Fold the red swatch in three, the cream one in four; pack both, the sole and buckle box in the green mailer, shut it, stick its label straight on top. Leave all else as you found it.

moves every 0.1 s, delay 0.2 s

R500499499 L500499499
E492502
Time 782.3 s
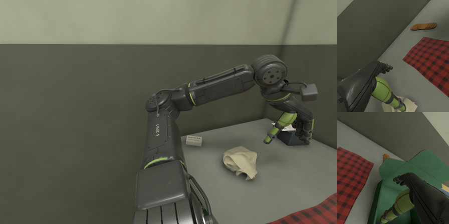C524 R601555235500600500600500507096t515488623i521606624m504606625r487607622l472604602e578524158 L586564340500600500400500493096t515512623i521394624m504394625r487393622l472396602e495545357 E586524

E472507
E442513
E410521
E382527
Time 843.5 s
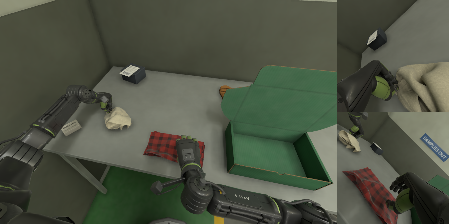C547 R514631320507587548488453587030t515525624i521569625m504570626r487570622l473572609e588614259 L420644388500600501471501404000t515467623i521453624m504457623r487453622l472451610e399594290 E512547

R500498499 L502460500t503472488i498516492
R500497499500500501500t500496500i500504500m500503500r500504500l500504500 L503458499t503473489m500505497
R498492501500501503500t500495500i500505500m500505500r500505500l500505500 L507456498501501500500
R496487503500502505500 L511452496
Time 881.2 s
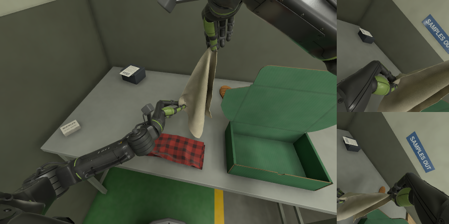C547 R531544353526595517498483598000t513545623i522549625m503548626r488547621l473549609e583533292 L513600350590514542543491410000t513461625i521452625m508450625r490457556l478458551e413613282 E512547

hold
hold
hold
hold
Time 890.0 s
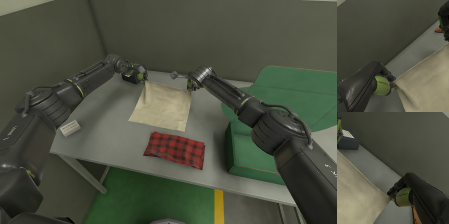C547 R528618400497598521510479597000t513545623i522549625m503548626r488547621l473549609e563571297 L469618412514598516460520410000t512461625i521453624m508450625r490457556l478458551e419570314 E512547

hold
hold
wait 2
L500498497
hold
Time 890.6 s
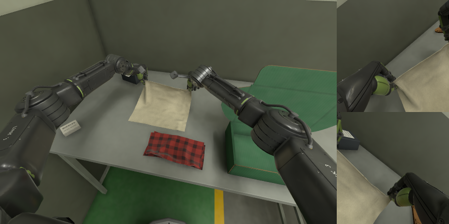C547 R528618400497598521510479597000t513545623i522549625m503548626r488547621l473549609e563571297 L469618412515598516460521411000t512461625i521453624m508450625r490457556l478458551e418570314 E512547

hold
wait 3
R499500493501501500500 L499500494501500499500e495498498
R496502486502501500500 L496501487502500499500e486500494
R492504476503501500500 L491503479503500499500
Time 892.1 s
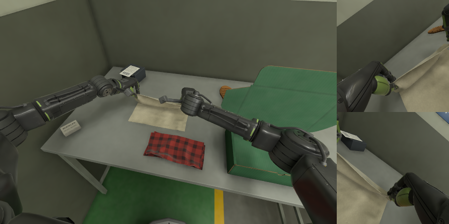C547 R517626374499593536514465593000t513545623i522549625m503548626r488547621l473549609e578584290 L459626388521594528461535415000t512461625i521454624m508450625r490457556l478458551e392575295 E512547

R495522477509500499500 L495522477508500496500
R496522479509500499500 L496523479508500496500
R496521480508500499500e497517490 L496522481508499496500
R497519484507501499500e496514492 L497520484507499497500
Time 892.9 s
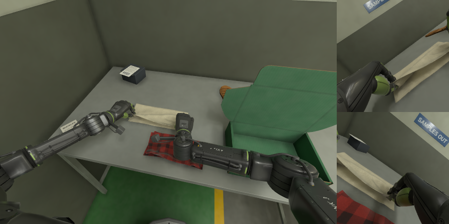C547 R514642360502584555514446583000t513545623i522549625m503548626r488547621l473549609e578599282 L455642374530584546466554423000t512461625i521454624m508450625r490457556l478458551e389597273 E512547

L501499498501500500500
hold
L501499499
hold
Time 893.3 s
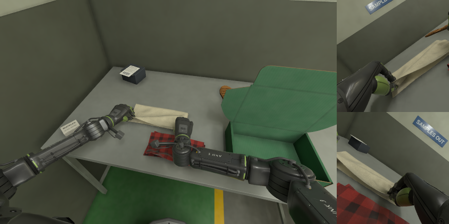C547 R513644359503583556514444582000t513545623i522549625m503548626r488547621l473549609e577600281 L455643373530583547466556424000t512461625i521454624m508450625r490457556l478458551e390599272 E512547

hold
R501498500
L500499499
R501499500
hold
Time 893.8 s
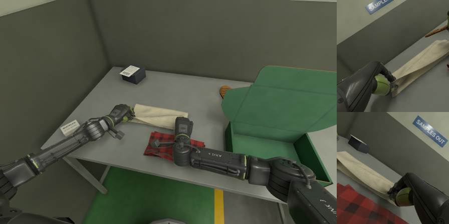C547 R513643359503583556514444582000t513545623i522549625m503548626r488547621l473549609e577600281 L455644373531583547466556424000t512461625i521454624m508450625r490457556l478458551e390599272 E512547

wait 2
Rt505522489i497486493m502493495r499501500l499501500 L501498500t505477491i500508496m497509495r500500501l500500501
Rt503508496i499497498m501502498r499508501l498507501 Lt504490496i502498500m498500498r500500503l501502502
R501498500t502491500i499512501m500514500r500514500l499512501 Lt503504499i502489501m499489500r500502508l500501504
Rt501484501i499514500m500514500r500511500l500514500 Lt503509499i501483501m500487500r500501506l501501505
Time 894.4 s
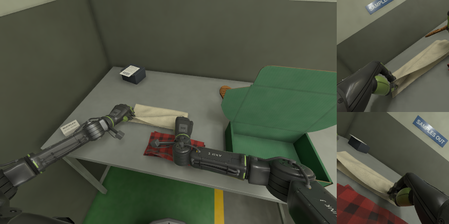C547 R513643359503583556514444582000t514546623i524550625m504550626r487549622l472551610e577600281 L455643373530583547466556424000t512461625i523453624m506449625r490458557l478459552e390599272 E512547

Rt502481502i499514499m500513499r500509500 Lt503512500i500483500m500487500r500501503l500501504
Rt501488501i498508499m500506499r500506500l501506499 Lt501508500i500490500m500494500r500500502l500500502
Rt500495501i499502500m500502500l501504499 Lt500503500i500497500l500500502
Rm500499500l501502500 Lr500500502
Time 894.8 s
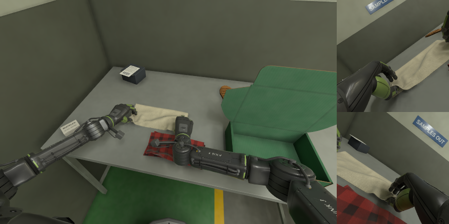C547 R513643360503583556514444582020t515531623i521566625m504565625r487564622l472565609e577599281 L455643373531583547466556424021t515471624i523435625m506435625r490459564l478460557e390599272 E512547

Rt500497501 L501498499t500500501r500500502
R501499500t500496501 L501497500l500500501
R501498501 L501497501r500501501
R501498501t500496501 L501497501
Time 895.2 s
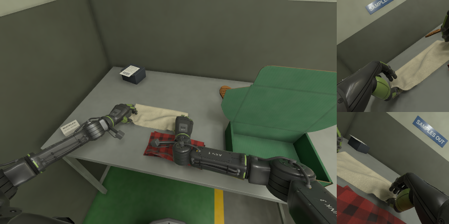C547 R513643360502583556514444582019t515530624i521564625m504564625r487565622l473567609e577599281 L455643374531583547466556424021t515471625i524435625m506435625r490459566l478460559e390598273 E512547

R501496500t500491501i500505500m500505500r500505500l500505500 L501495500t500505500i500495501m500495501l501501501
R500493498499500500500t500490501 L500492498499500501500
R500486494497500500500t500491500 L500485494497500502500i500496500
R499477489494500501500t500498500 L499476489495500503500m500499500
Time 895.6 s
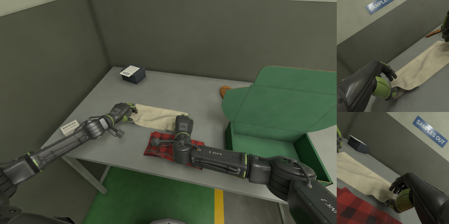C547 R513641360503583555514445582030t515523625i521568625m504568625r487568622l473570609e578599282 L455642374530583547466555424028t515474625i524432626m506431626r490460566l479461560e389597273 E512547

R498476487494500501500t500503499 L498475487494500503500
R499481490495500500500e504490505 L498482489495501502500
R499489494497499500500t500503500e502492505 L499489493497501501500
hold
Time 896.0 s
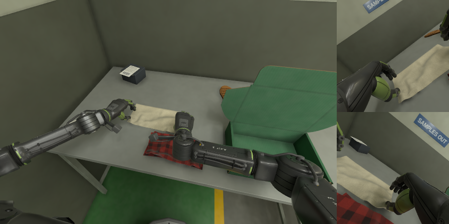C547 R512633355502588548514452587032t515522624i521569625m504569625r487570622l473572609e580595283 L454633369527588540464548420030t515476625i524430625m506431626r490460566l479461560e383585276 E512547

hold
hold
hold
B502501505
B508505519
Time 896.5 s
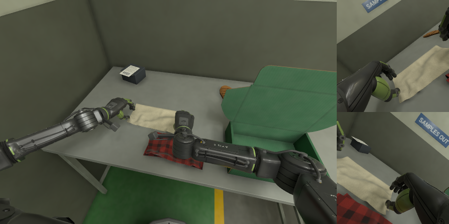C547 R512632355501588547514453587031t515524625i521569625m504569625r487570622l473572609e581594284 L454632369527588539463547420030t515476625i524430625m506431626r490460566l479461560e382584276 E512547

B515509536
B519512545
B518511541
B512507526
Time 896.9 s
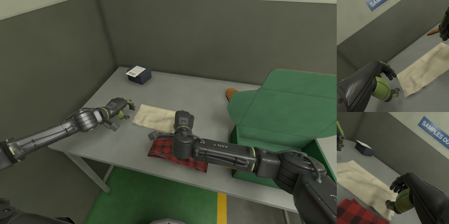C547 R512632356501588548514453587031t515524625i521569625m504569625r487570622l473572609e578594288 L453632369527588539463547420030t515476625i524430625m506431626r490460566l479461560e380584276 E512547

hold
hold
hold
R501499499
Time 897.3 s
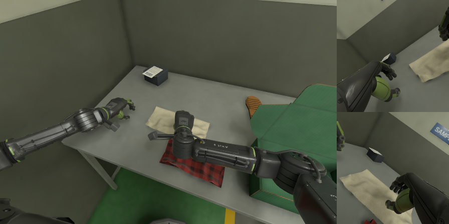C547 R513632354502588548514453587031t515524625i521569625m504569625r487570622l473572609e581594283 L454632368527588539463547420030t515476625i524430625m506431626r490460566l479461560e382584275 E512547

hold
hold
hold
hold
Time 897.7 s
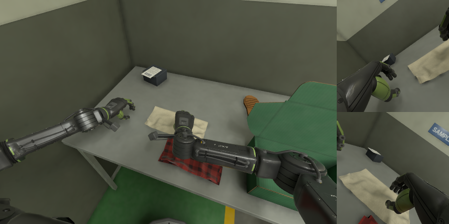C547 R512632355501588547514453587031t515524625i521569625m504569625r487570622l473572609e580594284 L454632369527588539463547420030t515476625i524430625m506431626r490460566l479461560e382584276 E512547

hold
hold
R500499502498492498500t500490500i500511500m500511500r500511500l500510500 L501494500499498501500t500510500i500490500m500490500
R499499505494483496500t500486500i500515500m500515500r500514500l501512500 L501489502498496502500t500522500i500478500m500478500
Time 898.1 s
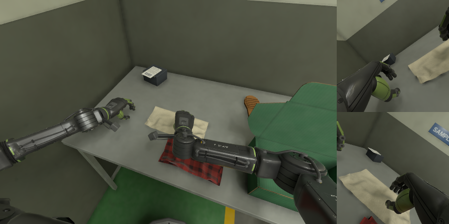C547 R512632355501588548514453587031t515524625i521569625m504569625r487570622l473572609e581594284 L454632369527588539463547420030t515476625i524430625m506431626r490460566l479461560e382584276 E512547

R500499508490471493500r500513500e523470506 L502482504496494503500t500531500i500473501m500470500
R499500509488462491500l500506500e524457510 L502477504494493504500i500481500
R500498508489466492500l499504500e515456512 L502478503495494504500i500489499m500488499
R500498506491474494500e504461513 L501484502496495503500i500495499
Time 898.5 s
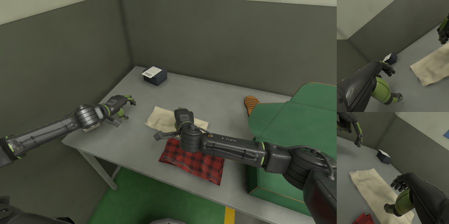C547 R511633358494594534473466590058t515511625i521584625m504584625r487584622l473584610e589582286 L454626371520591536469540414088t515506625i524403626m506402626r490460566l479461560e383581279 E512547

R498498505492477495500e495458515 L500486501497496503500
R498499505493478496500e488451516 L500486501497496502500
R500498505494482497500e483455514 L501488502497496502500
R502498504495487497500e483469510 L502490501498497502500
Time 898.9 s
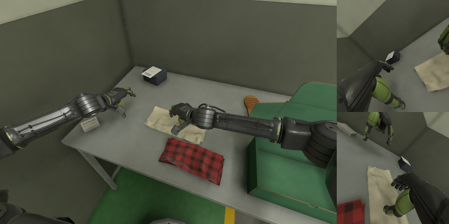C547 R510632360493598521442479579059t515510625i521584625m504584625r487585622l472587610e588563292 L453620371514594532472535410095t515508624i524398625m506398625r490460566l479461560e384579282 E512547

R501498503496489497500e485484507 L502491500498498501500
R500499503496488497500 L502492500498498501500
R498497503496487497500 L501491501499497502500
R498500501496487498500e496528499 L501492501499497502500
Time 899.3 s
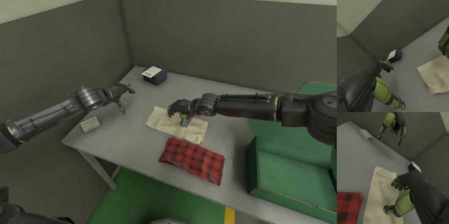C547 R510632362494599513426487566059t515510625i521584625m504584625r487585622l472587610e582555295 L454616372511595529476531408095t515508624i524398625m506398625r490460566l479461560e385579285 E512547

R499499501496487498500 L502491501498498501500
R500499503495485496500 L501490501498497501500
R498499503495484496500 L501489501498497502500
R498499501497489498500
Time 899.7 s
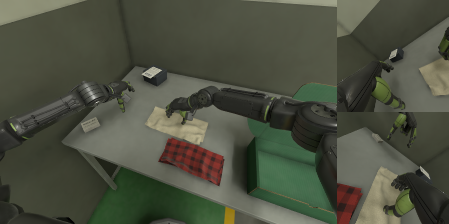C547 R510633364498600503412496548059t515510625i521584625m504584625r487585622l472587610e578565296 L454613373507596527480528406095t515508624i524398625m506398625r490460566l479461560e387579287 E512547

L501497499
L501498498
hold
hold
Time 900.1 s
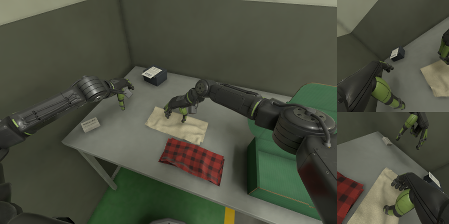C547 R509633364499600500408499539059t515510625i521584625m504584625r487585622l472587610e574567296 L454612373505597526480526405095t515508624i524398625m506398625r490460566l479461560e388578288 E512547

hold
R501504500
R501510500
R502518500
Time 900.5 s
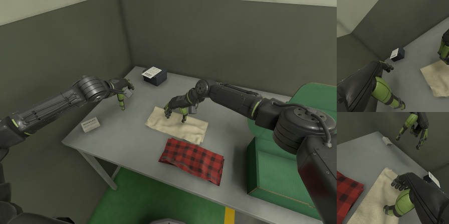C547 R509633364499600500408499539059t515510625i521584625m504584625r487585622l472587610e573568297 L454612373505597526480526406095t515508624i524398625m506398625r490460566l479461560e388578288 E512547

R502523500
R502520499
R501513499
R501508499
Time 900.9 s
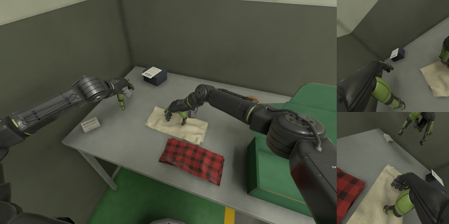C547 R510643365499600500408499539059t515510625i521584625m504584625r487585622l472587610e570574296 L454612373505597526480526406095t515508624i524398625m506398625r490460566l479461560e388578288 E512547

R501505499
hold
R501502498
hold
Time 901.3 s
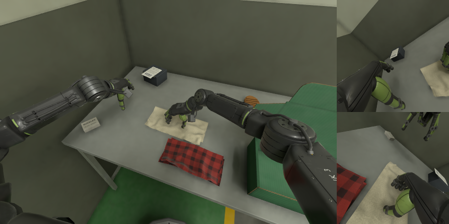C547 R510645366499600500408499539060t516509625i521584625m504584625r487585622l472587610e569576296 L454611374505596526480526406095t515508624i524398625m506398625r490460566l479461560e388578289 E512547

Rt499500499
hold
R501502498500500500500
R501502498500500499500t499501500
Rt499507500i500495500m500496500r500495500l500496500
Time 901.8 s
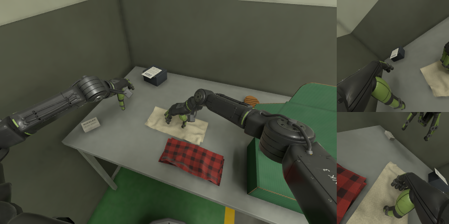C547 R510645365499600500408499539060t515509624i521584625m504584625r487585622l472587610e569576296 L454612374505596526480526406095t515508624i524398625m506398625r490460566l479461560e388578289 E512547

hold
Ri500495500m500495500r500495500
Rt501505500i500495500m500496500r500495500l500497500
Ri500495500m500496500r500495500l500497500
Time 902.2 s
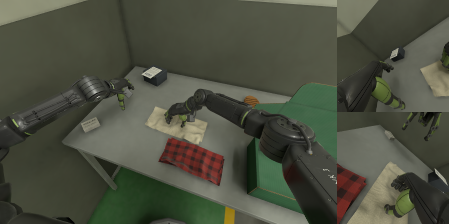C547 R510645366500600501408500539052t514514624i521581625m504581625r487580622l472583610e569575296 L454612374505596526480526406095t515508624i524398625m506398625r490460566l479461560e388578289 E512547

Ri500495500m500496500r500495500l500497500
Rt500504500i500495500m500496500r500495500l500497500
Ri500495500m500496500r500495500l500497500
Rt500504500i500495500m500496500r500495500l500497500
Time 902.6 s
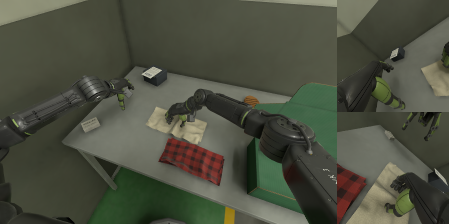C547 R510645366500600501408500539044t515517624i521576625m504576625r487573622l472578610e569575296 L454612374505596526480526406095t515508624i524398625m506398625r490460566l479461560e388578289 E512547

Rt500504500i500495500m500496500r500495500l500497500
Ri500495500m500496500r500495500l500496500
Rt500504500i500495500m500496500r500495500
Rt500504500i500495500m500496500r500495500l500496500
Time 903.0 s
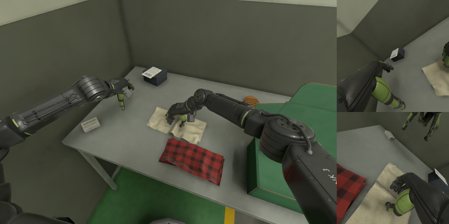C547 R510645366500600501408500539037t515520624i521572625m504572625r487568622l472575610e569575296 L454612374505596526480526406095t515508624i524398625m506398625r490460566l479461560e388578289 E512547

Rt500504500i500495500m500496500r500494500l500496500
Rt500501500i500495500m500496500r500494500l500496500
Rt500499500i500495500m500496500r500494500l500495500
Ri500495500m500496500r500494500l500494500
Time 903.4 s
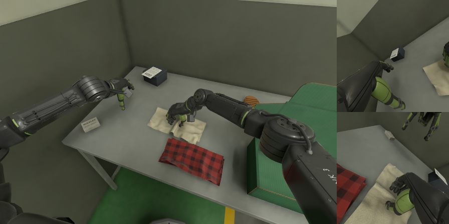C547 R510645366500600501408500539030t515522624i521567625m504567625r487561622l472570610e569575296 L454612374505596526480526406095t515508624i524398625m506398625r490460566l479461560e388578289 E512547

Ri500495500m500496500r500494500l500494500
Ri500495500m500496500r500494500l500494500
Ri500495500m500496500r500494500l501494500
Ri500495500m500496500r500494500l501494500
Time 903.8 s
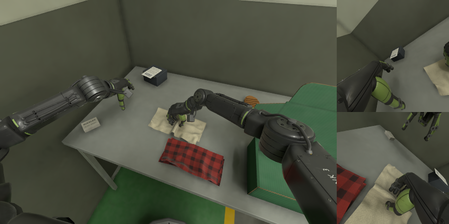C547 R509645366500600501408500539026t514521624i521562625m504562625r487553622l472563610e569575296 L454612374505596526480526406095t515508624i524398625m506398625r490460566l479461560e388578289 E512547

Ri500495500m500496500l500494500
Ri500494500m500496500l500494500
Ri500494500m500496500l500494499
Ri500494499m500495500l500494499
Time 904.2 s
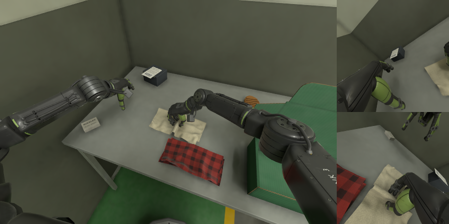C547 R509645366500600501408499539020t514521624i521555626m504557625r487547622l472554610e569575296 L454612374505596526480526406095t515508624i524398625m506398625r490460566l479461560e388578289 E512547

Ri500494499m500495500
Ri500495499m500495500
Ri500496499m500495500
Rm500496500
